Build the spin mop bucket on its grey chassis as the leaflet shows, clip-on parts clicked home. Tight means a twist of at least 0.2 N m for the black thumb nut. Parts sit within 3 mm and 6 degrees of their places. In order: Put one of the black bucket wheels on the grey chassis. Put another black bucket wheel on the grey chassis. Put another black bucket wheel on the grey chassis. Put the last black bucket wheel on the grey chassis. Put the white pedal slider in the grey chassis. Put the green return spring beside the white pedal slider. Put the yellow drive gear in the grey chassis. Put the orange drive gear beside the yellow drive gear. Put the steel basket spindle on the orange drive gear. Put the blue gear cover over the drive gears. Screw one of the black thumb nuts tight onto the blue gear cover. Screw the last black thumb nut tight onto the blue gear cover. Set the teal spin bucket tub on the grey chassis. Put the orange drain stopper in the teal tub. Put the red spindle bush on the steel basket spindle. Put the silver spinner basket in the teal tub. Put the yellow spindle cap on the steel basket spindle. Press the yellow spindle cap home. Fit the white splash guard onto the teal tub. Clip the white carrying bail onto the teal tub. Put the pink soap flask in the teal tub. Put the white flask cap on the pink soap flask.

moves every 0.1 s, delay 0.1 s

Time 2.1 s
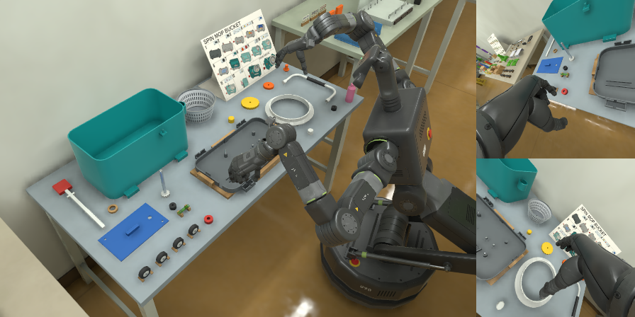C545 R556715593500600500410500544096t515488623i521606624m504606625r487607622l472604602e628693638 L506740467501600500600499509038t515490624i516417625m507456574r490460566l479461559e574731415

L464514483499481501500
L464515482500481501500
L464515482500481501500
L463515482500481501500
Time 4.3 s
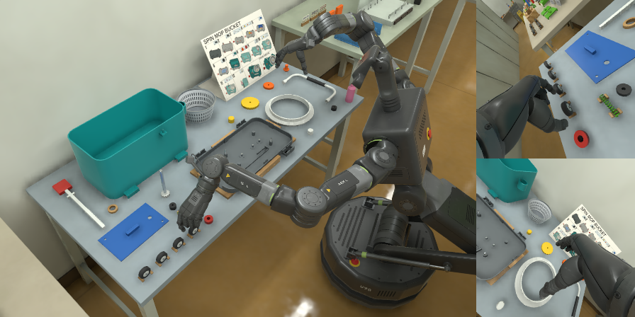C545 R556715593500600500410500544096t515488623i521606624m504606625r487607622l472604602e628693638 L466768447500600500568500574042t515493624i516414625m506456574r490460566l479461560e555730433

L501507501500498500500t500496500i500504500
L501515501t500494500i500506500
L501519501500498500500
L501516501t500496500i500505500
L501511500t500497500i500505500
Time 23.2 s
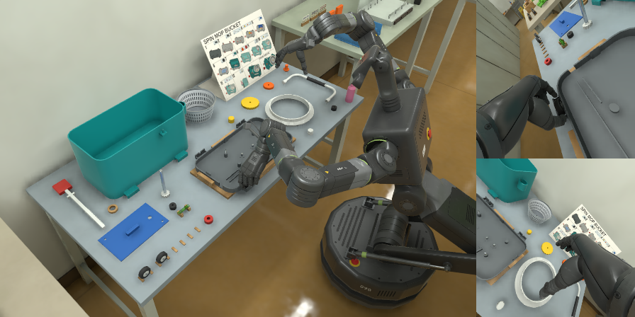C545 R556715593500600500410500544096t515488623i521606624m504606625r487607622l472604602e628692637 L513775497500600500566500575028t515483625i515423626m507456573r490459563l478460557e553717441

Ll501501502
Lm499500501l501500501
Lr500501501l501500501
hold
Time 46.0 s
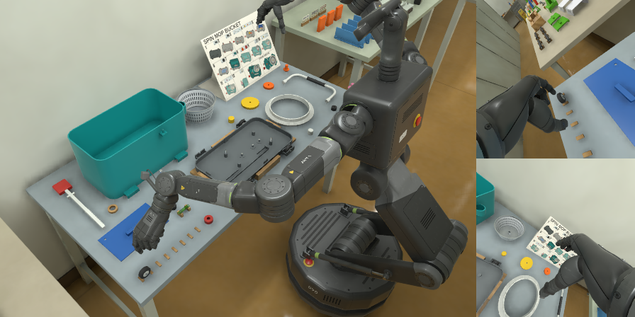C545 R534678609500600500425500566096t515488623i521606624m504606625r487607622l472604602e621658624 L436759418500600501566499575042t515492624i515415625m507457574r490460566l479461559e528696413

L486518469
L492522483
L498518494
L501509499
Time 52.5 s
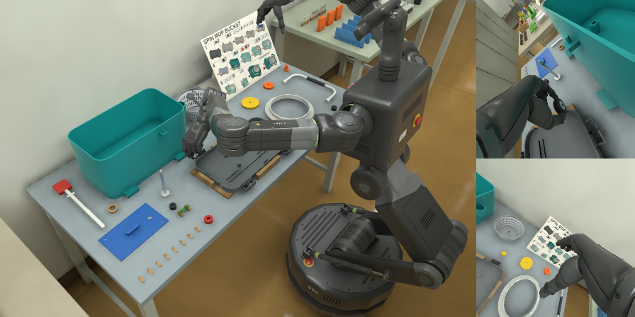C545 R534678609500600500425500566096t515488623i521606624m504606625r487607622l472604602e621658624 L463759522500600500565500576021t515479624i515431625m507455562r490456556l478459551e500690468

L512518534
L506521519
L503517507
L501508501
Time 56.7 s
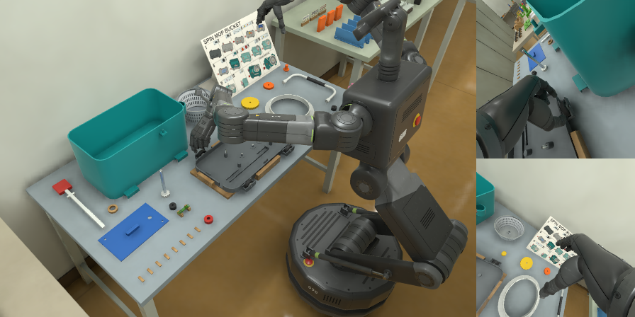C545 R534678609500600500425500566096t515488623i521606624m504606625r487607622l472604602e621658624 L467766537499600500565500576029t515484624i515423626m507457574r490459564l478461558e500694482

Lr500501501
hold
hold
hold
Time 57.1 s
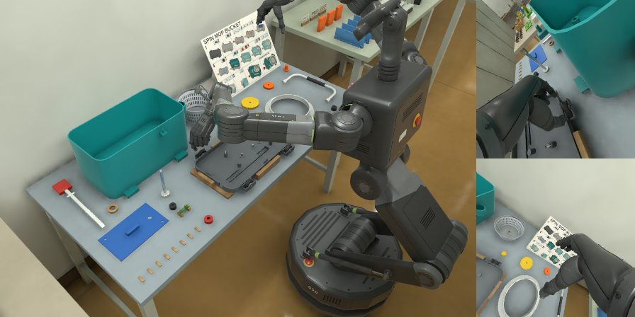C545 R534679609500600500425500566096t515488623i521606624m504606625r487607622l472604602e621658624 L467765537500600500565500576029t515484624i515423626m507457574r490460566l478461559e500694482

hold
Lt500502501i500497501m499500503
Lt500509501i502488501m499497518
Lt500519501i505482501m498480540
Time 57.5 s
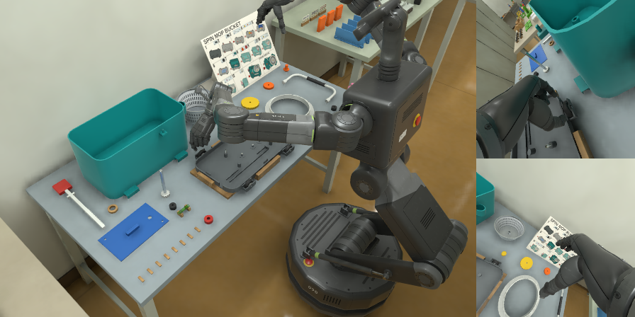C545 R534678609500600500425500566096t515488623i521606624m504606625r487607622l472604602e621658624 L467765537500600500565500576029t515484624i515422626m506457574r490460566l478461559e500694482

Lt500524499i507477499m500448546
Lt500519497i506483497m501446531
Li504491498m502461510
Lt500504499m501481500
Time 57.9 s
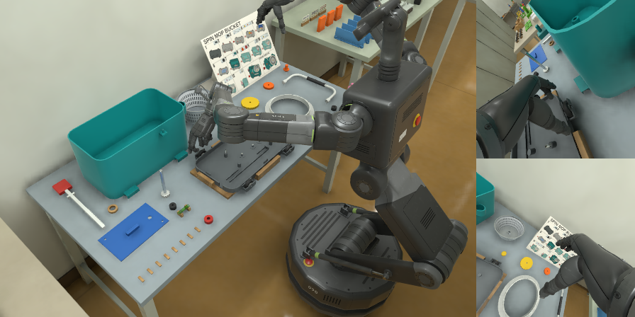C545 R534678609500600500425500566096t515488623i521606624m504606625r487607622l472604602e621658624 L467765537500600500565500576088t515508624i522398625m505413625r490460566l478461559e500694482

Li501497499
hold
hold
L501493495500505500500t500496501i500507501m500505500
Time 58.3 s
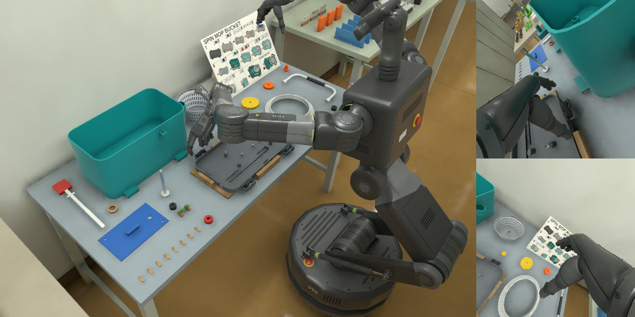C545 R534678609500600500425500566096t515488623i521606624m504606625r487607622l472604602e621658624 L467765537500600500565500576096t515512623i524394624m506394625r490460566l478461559e500694482

L500488490500510500500t500490501i500512501m500511500
L499483485500515500500t500487501i500513500m500512500
L500482484500517500500t500487500i500511500m500512500e500486471
L500481484500519500500t500488500i500512500m500512500
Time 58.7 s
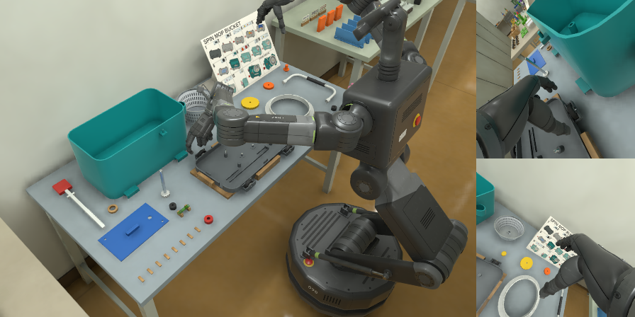C545 R534678609500600500425500566096t515488623i521606624m504606625r487607622l472604602e621658624 L467761533500600500574500567082t515503624i523406625m506404625r490460566l478461559e500691475

L501481485500519500500t500487500i500513500m500512500
L500483485500519500500t500486500i500512500m500512500
L500483486500519500500t500488500i500506500m500512500
L500483486500519500500t500496500i500505500m500505500
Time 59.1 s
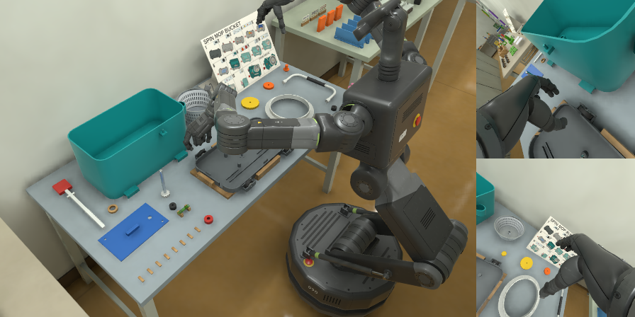C545 R534678609500600500425500566096t515488623i521606624m504606625r487607622l472604602e621658624 L466755527500600500589500545052t515487624i523422625m506419625r490460566l478461559e501687462

L500483486500519500500t500498500i500504500m500504500
L500484486500518500500t500501500i500501500m500501500
L500484487500518500500t500496499i500502499m500504499r500500499l501500499e510497470
L501484487500519500500t500499500i500501500m500501500r500500501l501500500e511496472
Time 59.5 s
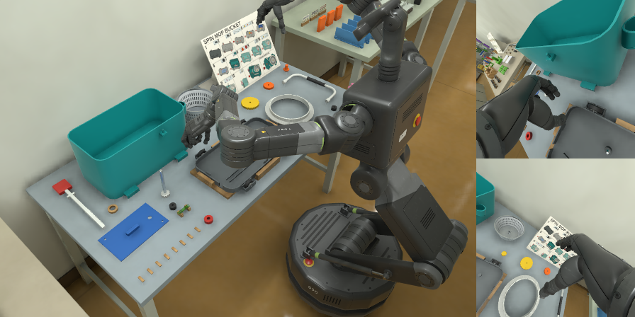C545 R534678609500600500425500566096t515488623i521606624m504606625r487607622l472604602e621658624 L466748521500600500598500520040t515482624i523427625m506426625r490460566l478461559e504686449

L501484487500519500500t500498500m500501500r499500500e512500471
L500485486500519500500t500494500i500503500m500502500r500500499l500500499e513504471
L500485487500519500500t500499500i501500500m500499500r500500501l500500501
L500484487500519501500i500499500m500499500r500500501l500500501
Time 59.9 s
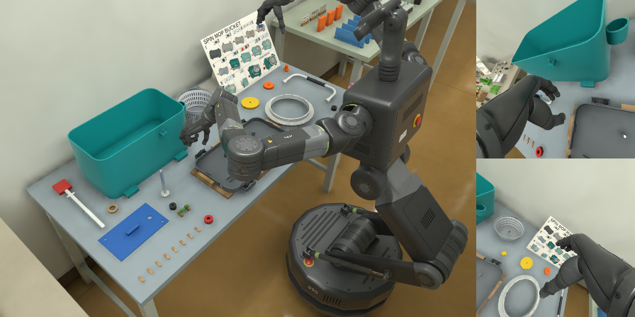C545 R534679609500600500425500566096t515488623i521606624m504606625r487607622l472604602e621658624 L466743516500600500600500493035t515478624i523428625m506428625r490460565l479461559e509686437

L501484487500519500500l500500501
L500484487500519500500
L500483486500519500500
L500483486500519500500
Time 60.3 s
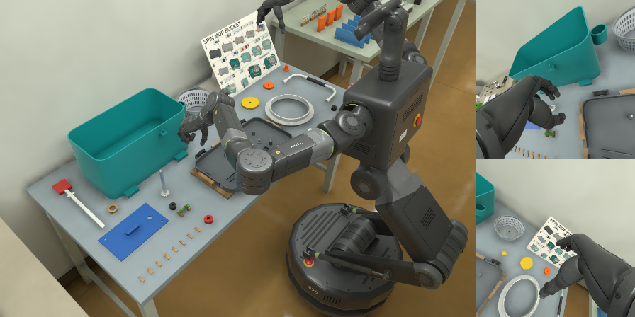C545 R534678609500600500425500566096t515488623i521606624m504606625r487607622l472604602e621658624 L465737510500600500594500467036t515479624i523427625m506427625r490460566l479461560e515688427

L500483485500519500500
L500483485500519500500
L500482484500519500500
L500482485500518500500
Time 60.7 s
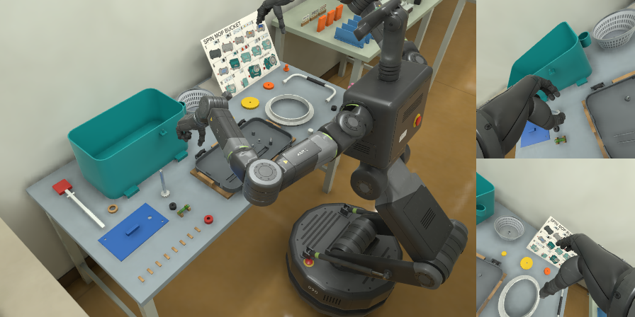C545 R534678609500600500425500566096t515488623i521606624m504606625r487607622l472604602e621658624 L465730504500600500582500443036t515479624i523427625m506427625r490460566l479461560e520690420

L500483486500516500500
L500485488500514500500
L501488490500511500500
L501492494500506500500
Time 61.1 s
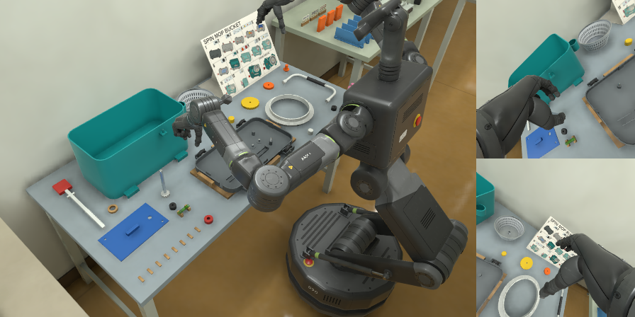C545 R534678609500600500425500566096t515488623i521606624m504606625r487607622l472604602e621658624 L465724499500600500567500426036t515479624i523427625m506427625r490460566l479461560e523692417

hold
hold
hold
hold
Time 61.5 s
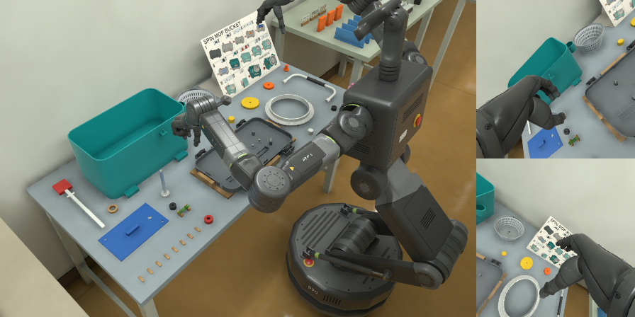C545 R534678609500600500425500566096t515488623i521606624m504606625r487607622l472604602e621658624 L464722497500600500563500422036t515479624i523427625m506427625r490460566l479461560e524692417

hold
hold
B500504497
B500511493
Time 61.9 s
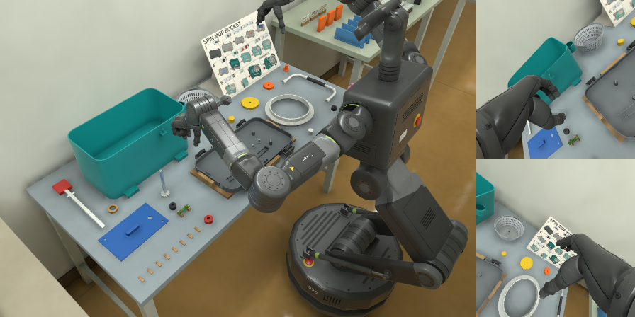C545 R534678609500600500425500566096t515488623i521606624m504606625r487607622l472604602e621658624 L464722497500600500563500423036t515479624i523427625m506427625r490460566l479461560e524692417

B500519489
B500526485
B500532480
B500538476
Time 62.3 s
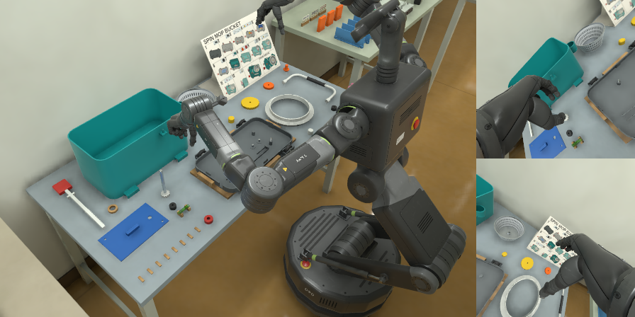C545 R533678607500600500427500568096t515488623i521606624m504606625r487607622l472604602e619658619 L460722497500600500561500421036t515479624i523427625m506427625r490460566l479461560e517692415

B500543473
B500549470
B500554466
B501559464
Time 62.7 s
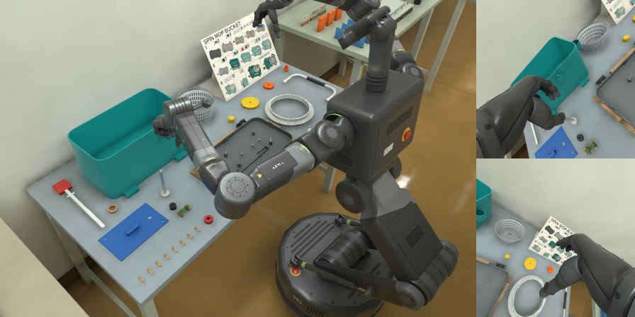C545 R529678601500600500432500573096t515488623i521606624m504606625r487607622l472604602e616658607 L448722497500600500555500417036t515479624i523427625m506427625r490460566l479461560e499692410

B501562462
B501564461
B501566459
B502567458
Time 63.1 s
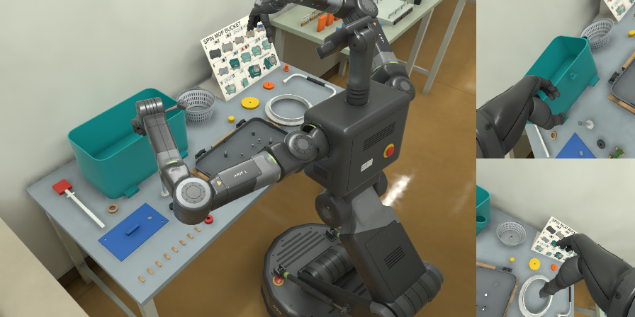C545 R522678593500600500440500580096t515488623i521606624m504606625r487607622l472604602e610658589 L431722498500600500546500411036t515479624i523427625m506427625r490460566l479461560e472692407

B502568457
B501567458
B501566459
B501564461
